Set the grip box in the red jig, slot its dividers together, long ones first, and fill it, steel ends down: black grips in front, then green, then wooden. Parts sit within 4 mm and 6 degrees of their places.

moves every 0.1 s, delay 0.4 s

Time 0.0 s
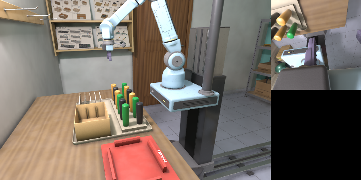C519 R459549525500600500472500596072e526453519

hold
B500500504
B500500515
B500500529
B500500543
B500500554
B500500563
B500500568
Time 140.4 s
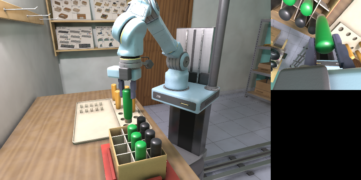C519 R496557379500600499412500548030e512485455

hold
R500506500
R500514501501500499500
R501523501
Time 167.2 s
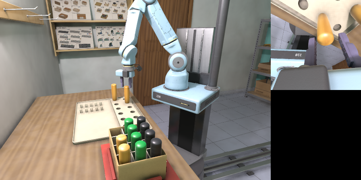C519 R490582482500600500412501548041e513462517

hold
R500499500501500500485
hold
R500500500
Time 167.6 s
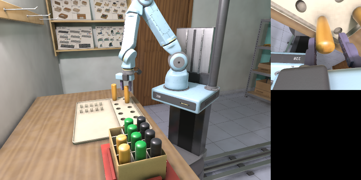C519 R490586483500600500412500548041e510464515

hold
R500499500
R500492500500500500494
R500483500
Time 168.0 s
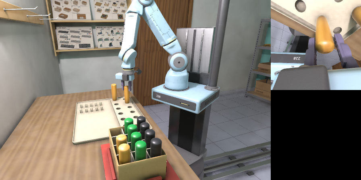C519 R490586483500600500412500548030e510463514

R500468499
R499457496499500500500
R499455484
R499461470
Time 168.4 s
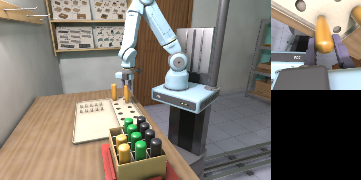C519 R490583483500600501412500548030e511463515

R498470458
R498477453e494502486
R498482450e487506485
R499485448e483508481
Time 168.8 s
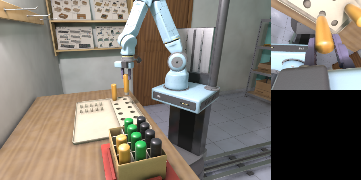C519 R490566478500600500412500548030e525456519

R499488449
R499490449
R499490447
R498491448500500500500
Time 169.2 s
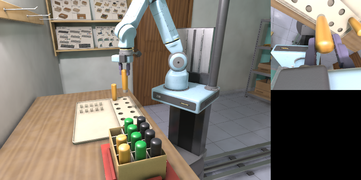C519 R489556457500600500412500548030e524456513

R498491449
R499491447
R499491448
R499491448e487521464
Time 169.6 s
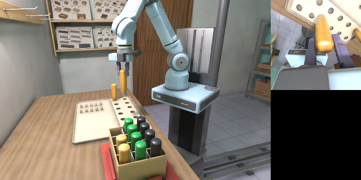C519 R489551434500600500412500548030e517460501

R498491447
R498493448
R499495447
R499499447
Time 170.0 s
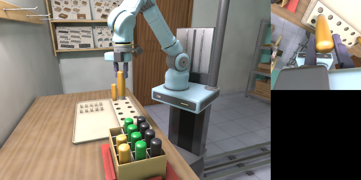C519 R489546408500600500412500548030e509470482

R499505448
R499512450500500501500
R499523458
R500532468
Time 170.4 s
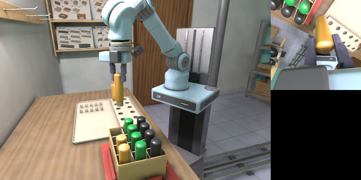C519 R488543385501600499412501548030e508482463

R499529483
R499521494
R499510500
hold
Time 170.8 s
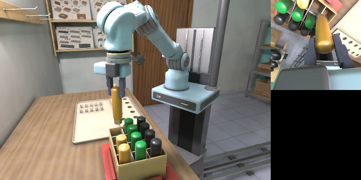C519 R488551368500600500412500548030e511494447

hold
hold
R500506500501500499500
R500513500e494509499
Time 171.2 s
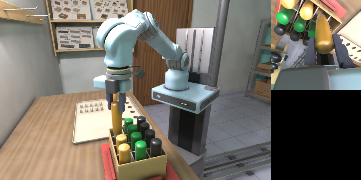C519 R488558365500600499412500548030e510501443

R500523500
R500529501
R501533500
R501532500
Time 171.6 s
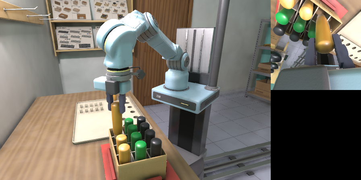C519 R488560365501600500412501548030e510502442

R500526501
R500518500
R500512500
R500509500
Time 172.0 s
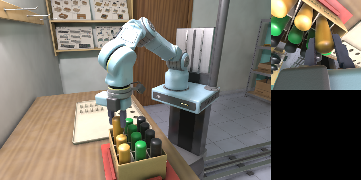C519 R488573365501600500412501548030e507506442

hold
hold
R500502500500500499511
hold
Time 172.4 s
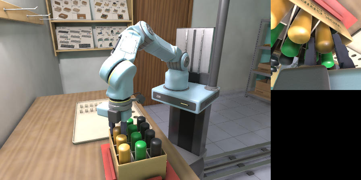C519 R488581365501600500412501548030e505510441

hold
hold
R501498500
R501491499
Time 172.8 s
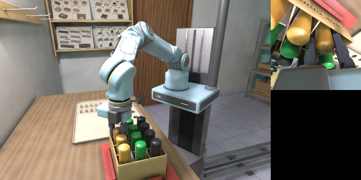C519 R488581365502600500412501548040e505511441

R502482499
R502471499
R500464503
R497467517
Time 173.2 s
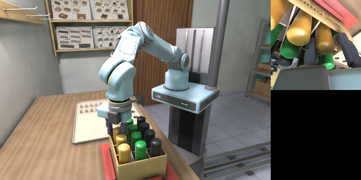C519 R488580365502600500412502548041e505510441

R495476533e490468532
R494485544e486467541
R494493548e488469542
R494497550e491471543
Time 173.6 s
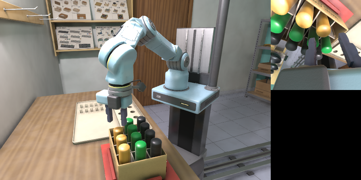C519 R489568366502600500412501548041e507505442

R493498551e493474542
R493499553e495475543
R493501553e498477542
R493502553500500500500e501480541
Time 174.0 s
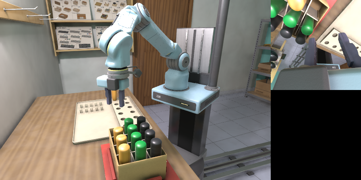C519 R486562385501600500412501548041e502491459

R492502554e503481540
R493501554e505482540
R493501555e506483539
R493502555e508485538
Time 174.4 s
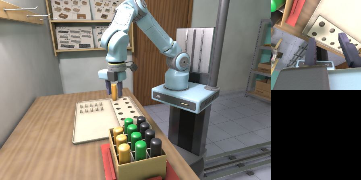C519 R482563412501600500412501548041e500477482

R493502554500500500500
R493502554
R492502554
R492503555
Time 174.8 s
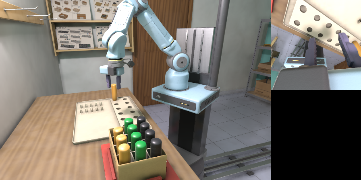C519 R479564433501600500412501548041e502472495

R493503554500500500500
R493505553500500501500e511495531
R493507553
R493511552
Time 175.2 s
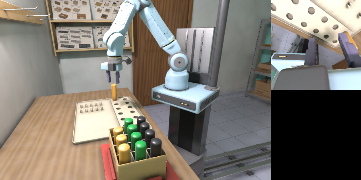C519 R476565457501600500412501548041e506466511

R494514547
R496516532
R498515517
R499510506
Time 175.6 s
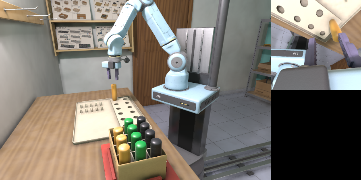C519 R472569483500600500412500548041e512463527

hold
hold
hold
R500506500
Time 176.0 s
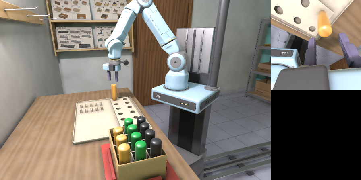C519 R471574492500600500412500548041e511465531

R500512500
R500519500
R499522501
R499519501e486511500
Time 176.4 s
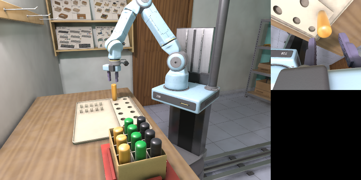C519 R470575492500600500412500548041e510465531

R499513501
R499507501
hold
hold
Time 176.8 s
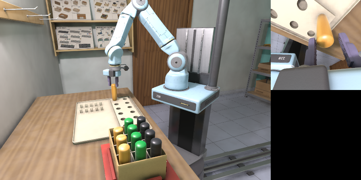C519 R470583493500600500412500548041e505469530

hold
R500500500500500500485
hold
hold
hold
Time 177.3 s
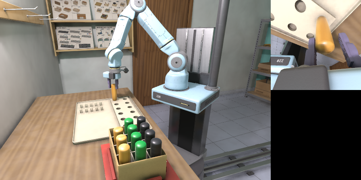C519 R470586493500600500412500548041e502471530

hold
hold
R500495500500500500494
R500488500
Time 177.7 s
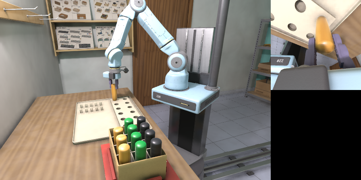C519 R470586493500600500412500548030e502471530

R500476499
R499462498
R501458488
R503466471
R504474457
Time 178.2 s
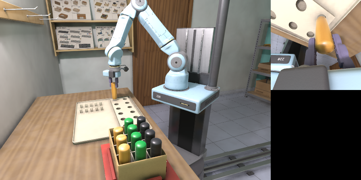C519 R470580493500600500412500548030e506468531

R505480452e498498480
R506485451
R506488450
R506489449
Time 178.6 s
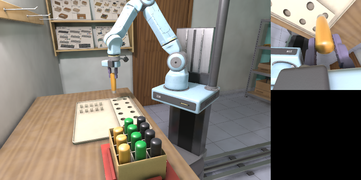C519 R471566484500600500412500548030e514463529

R505489449
R505490449
R506491449
R506491448e487511471
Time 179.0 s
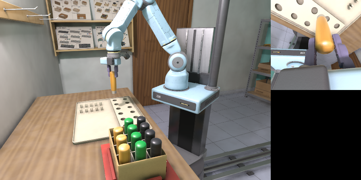C519 R474559463500600500412500548030e512462519

R506491450
R506491449
R507491449
R506491449
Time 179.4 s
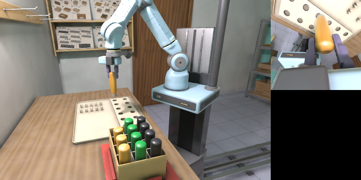C519 R477555440500600500412500548030e508465505

R505491449500500500500
R506491448
R506491449
R506493449e500524459
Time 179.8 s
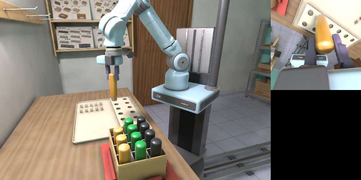C519 R480551418500600500412500548030e504470491

R506497449e501528457
R506509454
R505524463
R503530477
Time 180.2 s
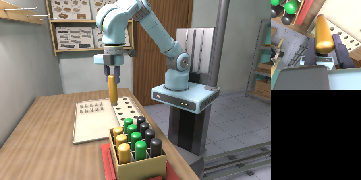C519 R483546393500600500412500548030e504481469

R501526489
R500515498
R500506501
hold
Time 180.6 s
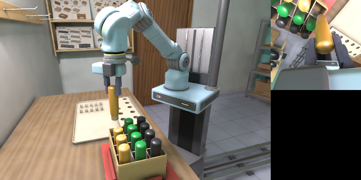C519 R485554376500600500412501548030e505493454

R500500500
hold
R500503500
R501508501501500500500
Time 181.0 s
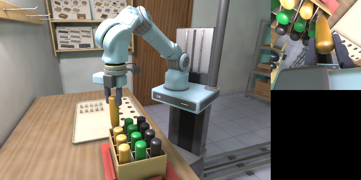C519 R485558376500600499412501548030e504494453

R501518501
R501527500
R500532500
R500533500e490514498
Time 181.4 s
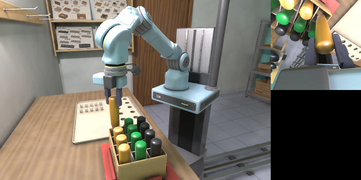C519 R485559376500600499412500548030e504495453

R501529501
R500523501
R500516500
R500510500
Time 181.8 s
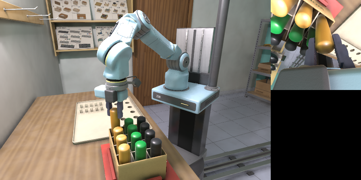C519 R485571376500600500412500548030e502499452

R500506500
hold
hold
R500500500
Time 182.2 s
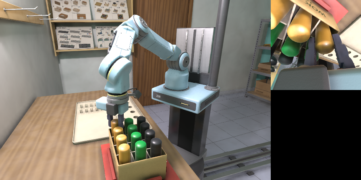C519 R485581376500600500412500548030e499504450

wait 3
R500500500500500500540
R500500500500500500540
R500500500500500500540
R500500500500500500531
hold
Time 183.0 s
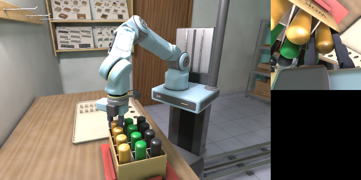C519 R485581376500600500412500548030e499504450

hold
R500498500
R501493499
R502483498
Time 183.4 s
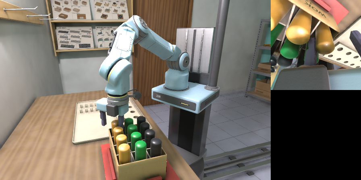C519 R485581376500600500412500548068e499504450

R502469499
R501459503
R504455510
R508459518
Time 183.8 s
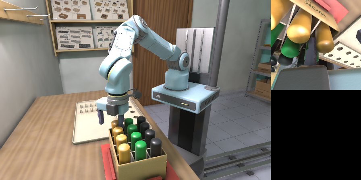C519 R485580376500600500412500548072e500503450

R511468527e503470529
R512478530e502472531
R509487524
R507493513
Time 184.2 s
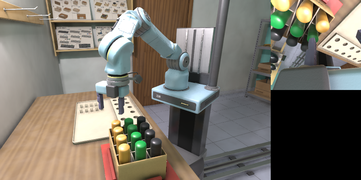C519 R487564377500600500412500548072e503494454

R502498505
hold
R500500500
hold
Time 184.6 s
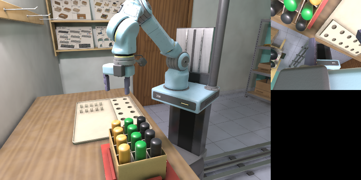C519 R491553389500600500412500548072e505482465

hold
hold
hold
hold
